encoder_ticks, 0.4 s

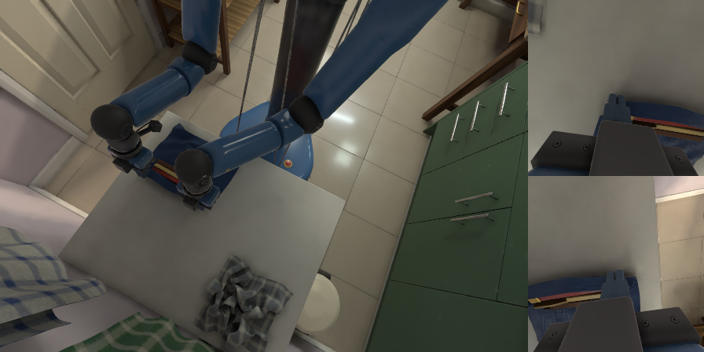R joints 1 13 101 1 -104 -1, 542 -223 828, 18 1 -98, 0 -100 -1, 2. L joints -30 23 85 -5 -99 28, 546 -26 824, 18 0 -98, 0 -100 0, 2. Torso joints 635. Base. Camera 605 140 1521, -30 -6 -95, -45 89 8
2061,2194,3198,2056,869,2035,2,1711,2313,3012,1988,917,2371,2,635,0,0,2048

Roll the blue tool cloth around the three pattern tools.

2063,2120,3283,2052,892,2032,0,1685,2251,3099,1968,921,2391,0,635,0,0,2048
